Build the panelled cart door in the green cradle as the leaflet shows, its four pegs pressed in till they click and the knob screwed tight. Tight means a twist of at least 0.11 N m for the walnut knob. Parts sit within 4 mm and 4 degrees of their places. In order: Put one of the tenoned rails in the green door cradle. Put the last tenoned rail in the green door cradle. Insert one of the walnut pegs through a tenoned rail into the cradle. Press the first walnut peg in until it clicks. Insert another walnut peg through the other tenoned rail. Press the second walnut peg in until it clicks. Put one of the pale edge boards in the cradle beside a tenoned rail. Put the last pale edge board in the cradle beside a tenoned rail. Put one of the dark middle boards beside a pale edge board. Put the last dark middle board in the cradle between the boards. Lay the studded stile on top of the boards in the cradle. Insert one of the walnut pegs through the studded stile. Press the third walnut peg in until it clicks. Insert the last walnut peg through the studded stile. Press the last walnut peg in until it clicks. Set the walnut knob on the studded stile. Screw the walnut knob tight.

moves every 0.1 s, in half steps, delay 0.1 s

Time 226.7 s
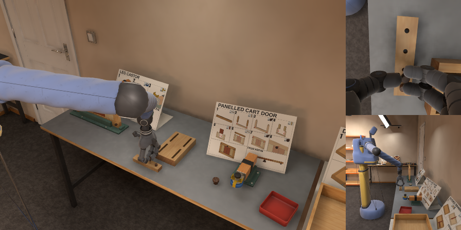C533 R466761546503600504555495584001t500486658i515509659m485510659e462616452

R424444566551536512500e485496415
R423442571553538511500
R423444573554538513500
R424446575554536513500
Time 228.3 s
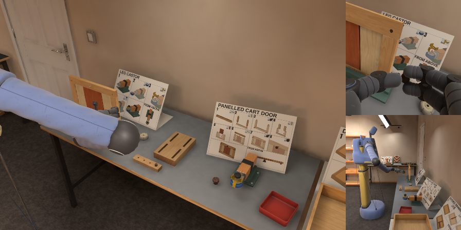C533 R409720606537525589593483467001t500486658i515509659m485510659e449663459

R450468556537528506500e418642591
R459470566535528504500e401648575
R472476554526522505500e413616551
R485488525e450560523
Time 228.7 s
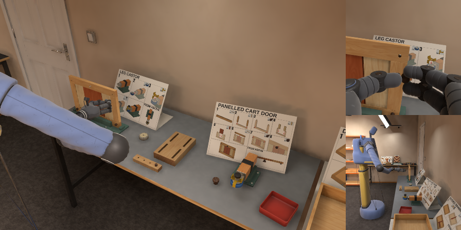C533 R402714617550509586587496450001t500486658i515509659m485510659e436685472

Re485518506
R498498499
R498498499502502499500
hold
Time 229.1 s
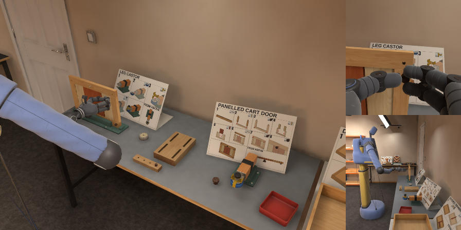C533 R400712620554505584584500446001t500486658i515509659m485510659e430692475

hold
R503490516501500498500e498502494
R508486529e491510492
R513488530e493510492
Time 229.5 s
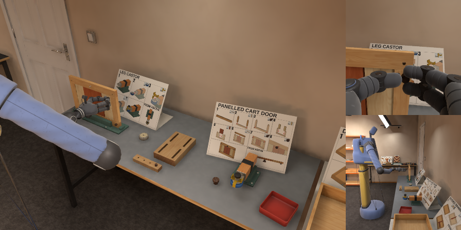C533 R401712621555503584584500445001t500486658i515509659m485510659e429694475

R511494524e495506491
R509496518e497504490
R506496515e497504490
R503498512e500502494
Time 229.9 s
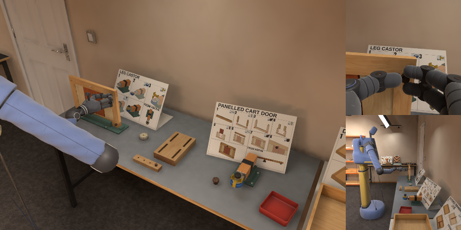C533 R404711627555503584584500445001t500486658i515509659m485510659e426697474

R503498510
R500498506
R499496504
R499496504
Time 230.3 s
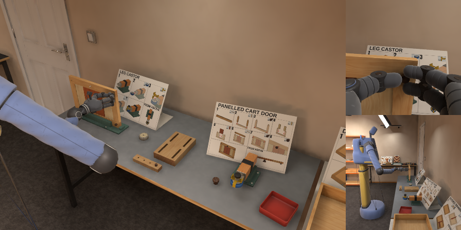C533 R405711629555503584584500445001t500486658i515509659m485510659e426697475

R501494502
R502496501
R502498501
R499500504
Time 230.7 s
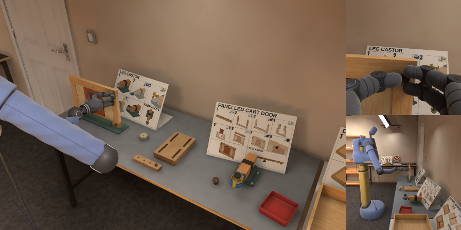C533 R406711630555503584584500445001t500486657i515509660m485510659e426697475

R497500505
R497498505
R497496505
R499494504
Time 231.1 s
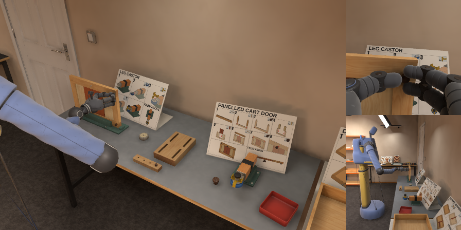C533 R406711631555503584584500445001t500486657i515509659m485510659e426697475

R501494504
R501496502
Rm500498500
hold
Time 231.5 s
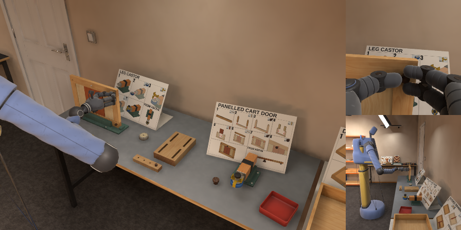C533 R407711631555503584584500445001t500486657i515509659m485510659e426696476

hold
R498498501t500503499i500497499m500497499
R499498502t500504499
R499498504i500496499
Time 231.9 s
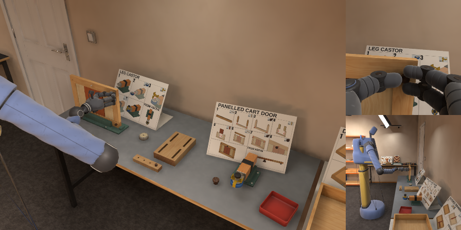C533 R407711631555503584584500445000t500486657i515509659m485509659e426696476

R497498505m500497499
R497498505
R500498506t500504498
R502498506
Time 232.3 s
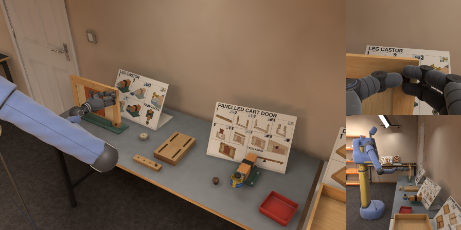C533 R407711632555503584584500445000t500487658i515508659m485508659e426697476

R502498506
R503496503
R504496505
R502496506
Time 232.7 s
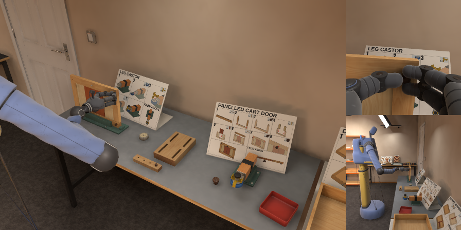C533 R408711633555503584584500445000t500488657i515508660m485508659e426696476

R500496506
R499496504
R500498506
hold
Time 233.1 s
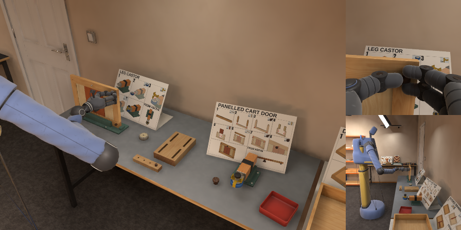C533 R408711634555503584584500445000t500488657i515508660m485508659e426696477

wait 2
R499498502
R497498505
R499500504e509490503
R501500502e510488499
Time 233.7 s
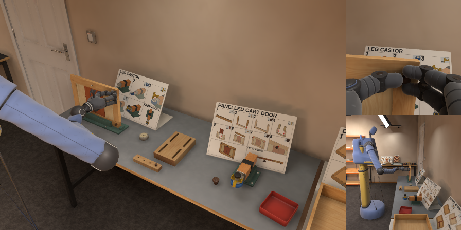C533 R408711635555503584584500445000t500488657i515508659m485508659e426696477

R504498501498500501500
hold
R503496503
R499494504
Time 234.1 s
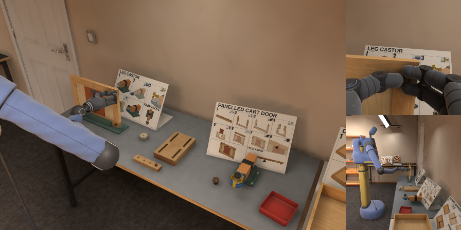C533 R409711635555504584584500445000t500488657i515507659m485508659e427695478

hold
R499498502
hold
hold
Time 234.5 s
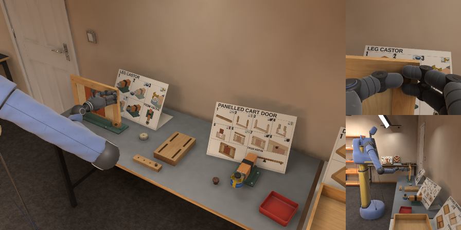C533 R409711635555504584584500445000t500488657i515507659m485508659e427695478

R498498499503500503500
R494498495504500505500t500501500i500501500m500501500
R494498493504500505500t500495501i500507500m500507500
R493498492504500505500t500492502i500511501m500510501
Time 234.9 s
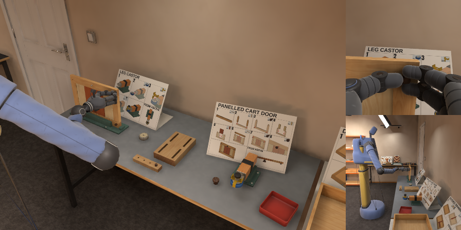C533 R408711634555504584584502445000t500488657i515508659m485508659e427695477

R493498492504500505500t500492502i500511501m500510501
R493498492504500505500i500510502m500509502
R487496485499500496500t500498500i500504500m500504500
R481496478492500488500i500501500m500501500
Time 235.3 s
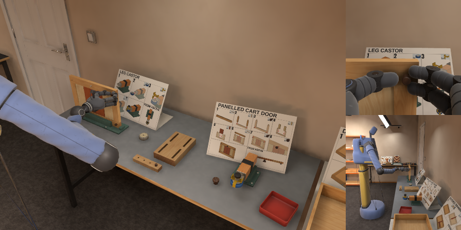C533 R408711633554504584584507446016t500480659i515519660m485519660e426696476

R478496473i500499500m500499500
R479496473499500496500
R485498484i500499500e492510481
R493498496
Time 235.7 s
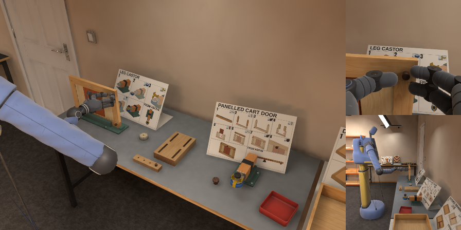C533 R404711628554504584584500446018t500479658i515520660m485520660e425697473

hold
R498498499
hold
hold
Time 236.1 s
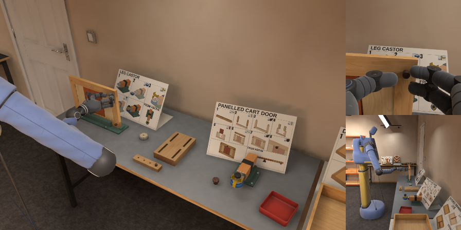C533 R404711627554504584584500445018t500479658i515519660m485519660e424699472

R498498499t500505500i500495500m500495500
R503498495
R507498494i500495500m500495500
R507496494t500503500i500495500m500495500
R507496494t500503500i500495500m500495500
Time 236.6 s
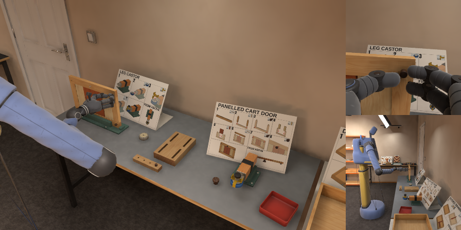C533 R405711626555504584584500445009t500484658i515515660m485515660e425698471

R507496496t500503500i500495500m500495500
R506498500499500498500t500504500i500495500m500495500
R506498505t500504500i500496500m500496500
R504496507t500504500
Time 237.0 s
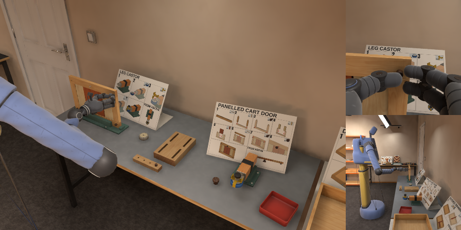C533 R407711626554504584584500446000t500487659i515509660m485509660e426697470

R503496510t500501499i500498499m500498499
R503498510t500505497i500495497m500495497
R503498510t500509494i500491495m500491495
R503496510t500512492i500489494m500489494
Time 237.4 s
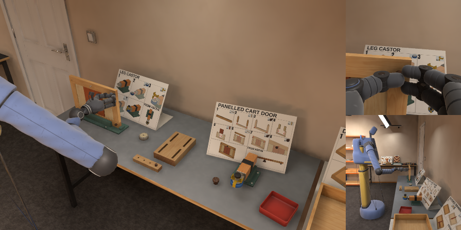C533 R408711628555503584584499445000t500491657i515505659m485505659e426697471

R503496510t500508496i500494497m500494497
R505496509t500502499i500499499m500499499
R505496509t500499501i500502501m500502501e512488505
R505496509t500497501i500503501m500503501
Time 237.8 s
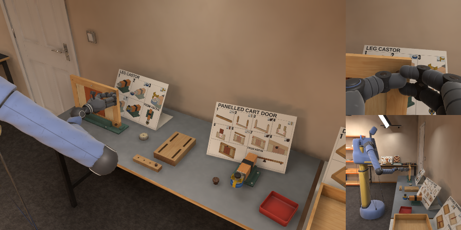C533 R410711630555503584584500445000t500493656i515504658m485504658e427696472

R505498511t500500501i500500499m500500499
R504498513t500505497i500495497m500495497
R506498515t500510495i500491495m500491495
R508498514t500509495
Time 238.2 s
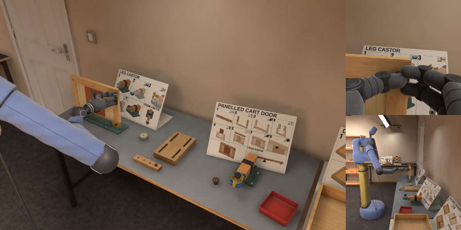C533 R410711631554503584584500446000t500494655i515505658m485505658e427695473

R511496516
R509496516t500506497i500494497m500494497
R498498501i500494497m500494497
R501498502
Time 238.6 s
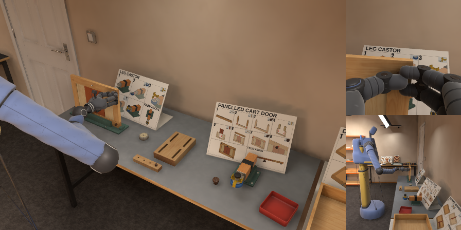C533 R411711632554504584584500446000t500495653i515503657m485503657e427695473

Rt500506497
Ri500495497m500495497
Rt500505497
R501496504
Ri500496497m500496497
R493496492t500501499i500500499m500500499
